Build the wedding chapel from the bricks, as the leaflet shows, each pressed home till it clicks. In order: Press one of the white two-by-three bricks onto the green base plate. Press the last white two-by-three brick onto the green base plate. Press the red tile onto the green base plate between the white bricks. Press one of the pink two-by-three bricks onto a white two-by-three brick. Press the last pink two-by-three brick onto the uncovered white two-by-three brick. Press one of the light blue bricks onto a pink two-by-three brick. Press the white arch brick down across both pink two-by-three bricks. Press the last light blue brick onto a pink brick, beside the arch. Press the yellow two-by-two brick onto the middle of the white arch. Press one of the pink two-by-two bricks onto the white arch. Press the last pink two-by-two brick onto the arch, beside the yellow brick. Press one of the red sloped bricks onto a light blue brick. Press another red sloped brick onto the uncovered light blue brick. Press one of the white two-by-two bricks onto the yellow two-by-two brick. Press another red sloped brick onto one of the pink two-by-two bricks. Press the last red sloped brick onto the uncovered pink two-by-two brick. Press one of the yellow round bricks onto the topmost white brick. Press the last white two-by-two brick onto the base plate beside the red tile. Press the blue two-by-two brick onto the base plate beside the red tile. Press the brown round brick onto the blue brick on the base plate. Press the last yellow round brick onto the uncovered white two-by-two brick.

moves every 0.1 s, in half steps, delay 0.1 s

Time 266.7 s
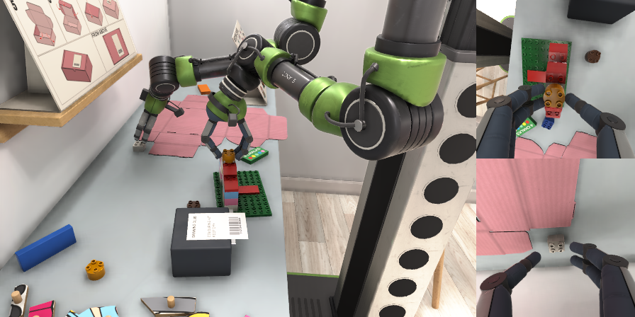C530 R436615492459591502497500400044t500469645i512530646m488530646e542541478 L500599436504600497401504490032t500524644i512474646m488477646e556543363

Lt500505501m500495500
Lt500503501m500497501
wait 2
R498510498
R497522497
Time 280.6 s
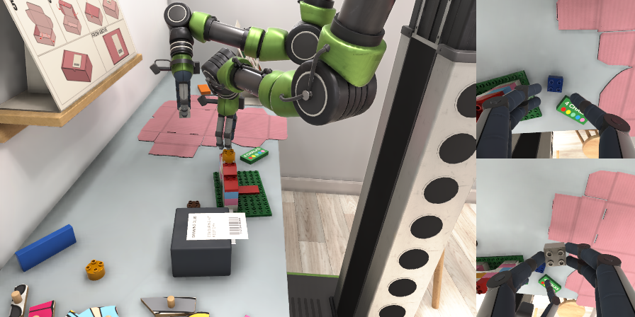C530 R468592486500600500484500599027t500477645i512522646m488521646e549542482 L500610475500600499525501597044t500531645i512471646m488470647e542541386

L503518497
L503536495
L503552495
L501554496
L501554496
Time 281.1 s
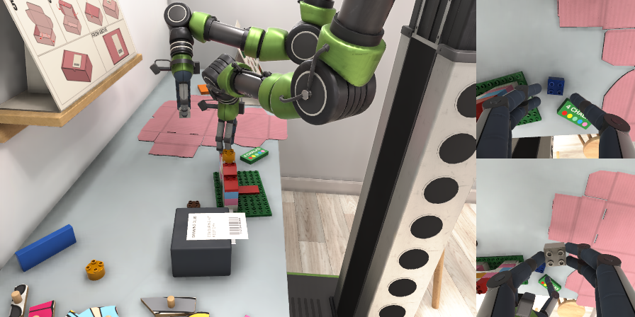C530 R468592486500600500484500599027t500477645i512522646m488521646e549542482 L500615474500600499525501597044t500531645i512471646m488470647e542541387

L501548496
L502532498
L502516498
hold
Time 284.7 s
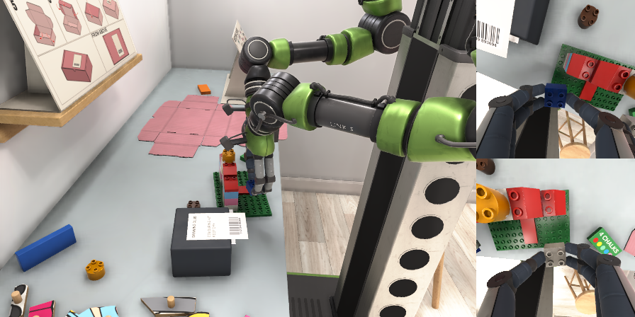C530 R519607451500600501488499599025t500478644i512521646m488521646e598534490 L516606415500600500470500595028t500522645i512477646m488478647e584533341

R505522495 L500500500
R500516498 Lt500496499
R500512500 Lm500504499
hold
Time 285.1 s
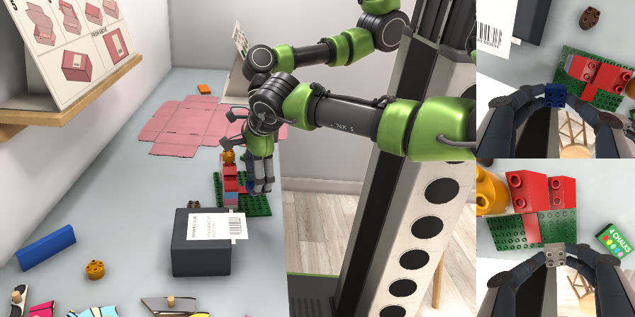C530 R520610450500600500489500599025t500478644i512521646m488521646e598534491 L516606415500600500470500595028t500522645i512477646m488478647e584533341

R500504500 Li500502500
hold
hold
Lt500497499
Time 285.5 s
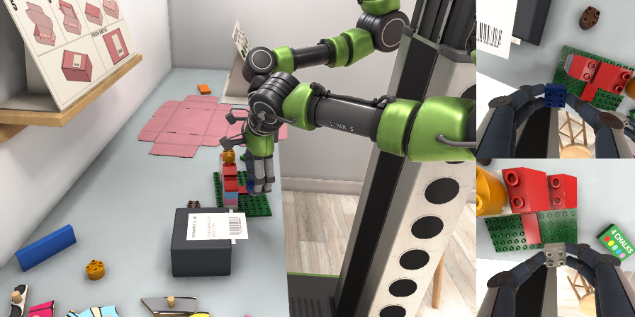C530 R520611450500600500489500599025t500478644i512521646m488521646e598535491 L516606415500600499470500595028t500522645i512477647m488478647e584533341

hold
hold
hold
hold
R500500502 L498500500
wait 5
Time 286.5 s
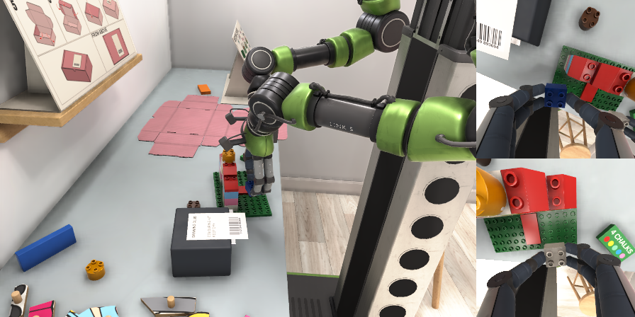C530 R520611450500600500489500599025t500478644i512521646m488521646e598535490 L516606415500600500470500595028t500523645i512477647m488478647e584533341

hold
R498516500503498503500
R498532500505498503500
R498542500505498503500
R498542500
R498536500
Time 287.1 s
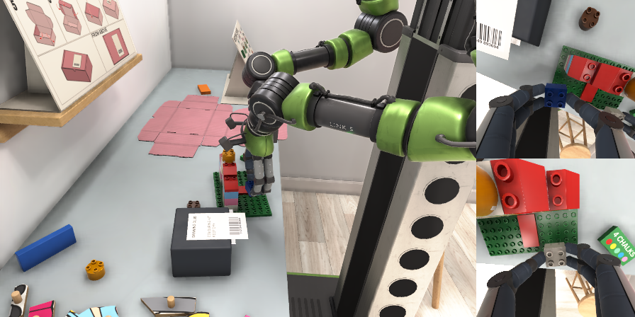C530 R519615450499600502488498599025t500478644i512521646m488521646e596535491 L516606415500600500470500595028t500523645i512477647m488478647e584533341

R500530500
R500526500
R502524500
R500524500
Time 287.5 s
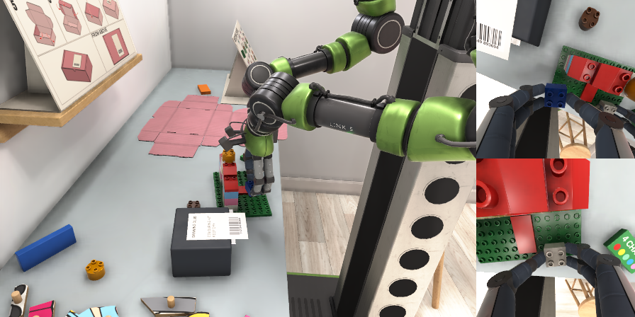C530 R519620450499600502488497599025t500478644i512521646m488521646e595536491 L516606415500600500470500595028t500523645i512477647m488478647e584533341

R500526500
R500528500
R500530500
R502524500
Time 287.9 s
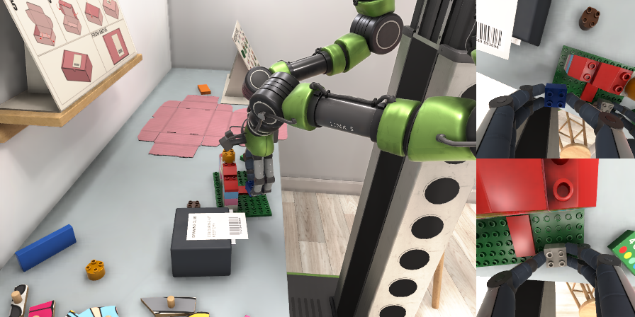C530 R519623450498600502488497599025t500479643i512521646m488521646e594536491 L516606415500600500470500595028t500523645i512477647m488478647e584533341

R502516502
R502508502
R502500502
hold
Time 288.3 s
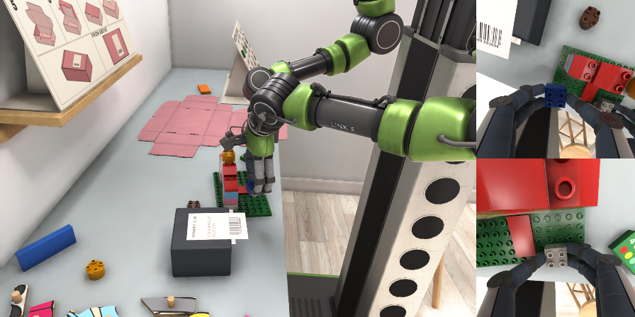C530 R519623449498600503488497599025t500479643i512522645m488521645e595536491 L516607415500600500470500595028t500523645i512477647m488478647e584533341

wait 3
Rt500513495i500488497m500489497
Rt500500499i500499500m500499500
Rt500499500i500501500m500501500
Rt500498500i500503500m500503500
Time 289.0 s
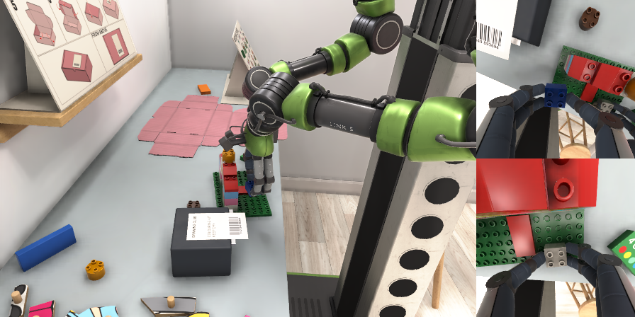C530 R519622450498600503488497599028t500477643i512523646m488522646e595536491 L516606415500600500470500595028t500523645i512477647m488478647e584533341

R500502500t500497500i500504500m500504500
hold
hold
Rt500498500
R500490500t500497501i500502500m500503500
